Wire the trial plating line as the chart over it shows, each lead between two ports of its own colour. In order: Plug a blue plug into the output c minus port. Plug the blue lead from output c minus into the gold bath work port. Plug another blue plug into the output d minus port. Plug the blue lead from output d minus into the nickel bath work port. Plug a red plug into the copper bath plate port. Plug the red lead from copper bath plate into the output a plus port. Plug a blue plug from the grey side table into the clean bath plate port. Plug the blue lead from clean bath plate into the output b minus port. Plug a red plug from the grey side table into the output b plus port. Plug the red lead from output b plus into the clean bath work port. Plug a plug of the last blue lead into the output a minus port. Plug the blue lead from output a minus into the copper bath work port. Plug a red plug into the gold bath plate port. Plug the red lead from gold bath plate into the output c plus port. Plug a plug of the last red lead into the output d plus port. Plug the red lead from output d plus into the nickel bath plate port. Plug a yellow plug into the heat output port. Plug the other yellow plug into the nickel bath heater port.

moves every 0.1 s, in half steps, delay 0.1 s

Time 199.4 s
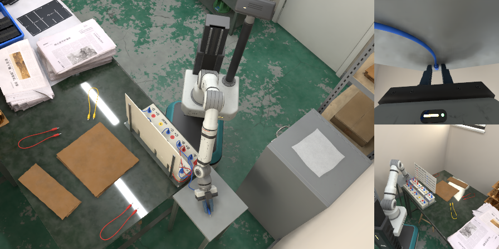C560 R573972384522564426596500529023e565862487

R500500500500500500477
hold
hold
hold
hold
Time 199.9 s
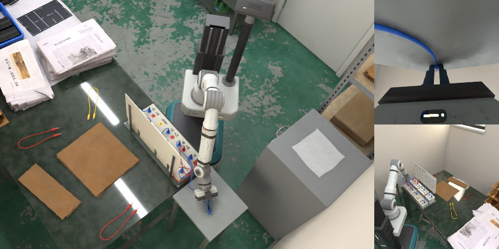C560 R573972384522564426596500529011e565862487

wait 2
R500494500
R500484500
R500472500
R500464500
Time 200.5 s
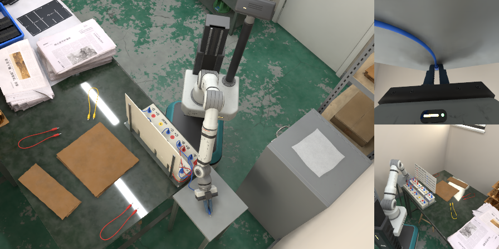C560 R573970384522564426596500529011e565860488

R500466500
R500470500
R501482502
hold
